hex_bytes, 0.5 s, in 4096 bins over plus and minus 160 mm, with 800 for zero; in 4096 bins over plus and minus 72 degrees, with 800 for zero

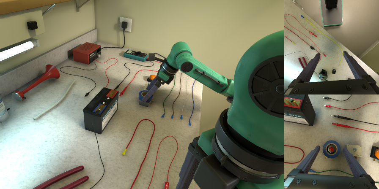R 77 459 672, -43 90 9, 21 0 98, 80. L 119 281 119, 0 100 0, 47 0 -88, 80. Camera 510, 7 57 82, 99 -12 0

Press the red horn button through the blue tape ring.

87F71574680561380180C7FD7FC802800800800000
